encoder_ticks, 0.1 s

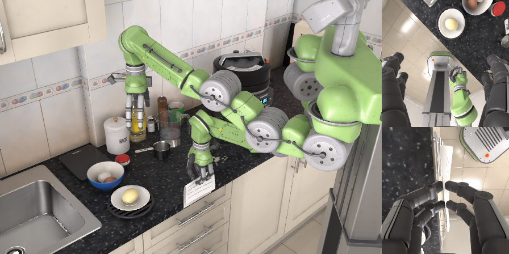R joints -10 -31 75 71 117 150 -7, 430 -142 1018, 2 -2 -100, -71 70 -3, 0, tips 18 -8 145, 18 7 145, -18 8 145, -18 -7 144. L joints -26 88 20 7 115 153 -129, 633 -66 1337, 0 0 -100, 0 -100 0, 126, tips 18 74 147, 18 -74 147, -18 -74 147, -18 74 147. Torso joints 831. Camera 389 1146 2022, 5 -86 -51, -100 -6 1
1931,1692,2902,2853,3375,3753,1964,0,18,-8,145,18,7,145,-18,8,145,-18,-7,144,1757,3044,2276,2130,3362,3791,581,126,18,74,147,18,-74,147,-18,-74,147,-18,74,147,831

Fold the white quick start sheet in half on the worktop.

1882,1654,2905,2909,3342,3689,2031,0,18,1,141,18,-6,139,-18,-5,139,-18,4,139,1757,3044,2278,2128,3361,3791,580,126,18,74,147,18,-74,147,-18,-74,147,-18,74,147,831
